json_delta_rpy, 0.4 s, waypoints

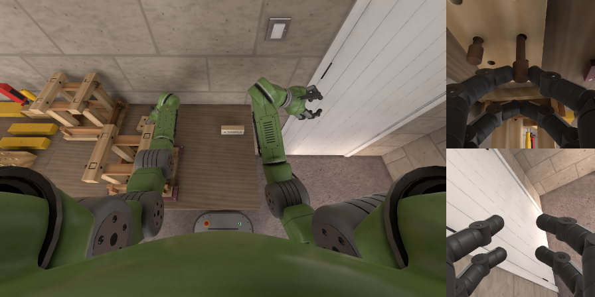R 514 -338 351, 22 -88 -43, -87 3 -50, 30, tips 18 -23 147, 18 23 146, -18 23 147, -18 -23 146. L 628 385 92, 17 62 -77, -96 27 0, 10, tips 19 13 146, 18 -13 146, -18 -6 143, -18 5 143. Base. Head 0 63. Camera 97 0 817, 45 0 -89, 0 -100 0

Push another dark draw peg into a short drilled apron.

{"right": {"position": {"x": -0.1, "y": 0.0, "z": 0.1}, "rotation": {"roll": 0.0, "pitch": -0.1, "yaw": 0.0}, "thumb": {"thumb_x": 0.0, "thumb_y": 0.4, "thumb_z": 0.6}, "index": {"index_x": 0.0, "index_y": -0.1, "index_z": 0.1}, "middle": {"middle_x": 0.0, "middle_y": -0.3, "middle_z": -0.3}, "ring": {"ring_x": 0.0, "ring_y": 0.6, "ring_z": 0.0}}, "left": {"position": {"x": -0.2, "y": 0.6, "z": 33.5}, "rotation": {"roll": 0.0, "pitch": 0.1, "yaw": 0.1}, "grip": 0.00, "thumb": {"thumb_x": -0.1, "thumb_y": -13.8, "thumb_z": -5.9}, "index": {"index_x": 0.0, "index_y": 19.8, "index_z": -8.9}, "middle": {"middle_x": 0.0, "middle_y": 10.0, "middle_z": -4.6}, "ring": {"ring_x": 0.0, "ring_y": -8.9, "ring_z": -4.5}}, "base": {"forward": 0.0, "left": 0.3, "turn_left": 0.0}}
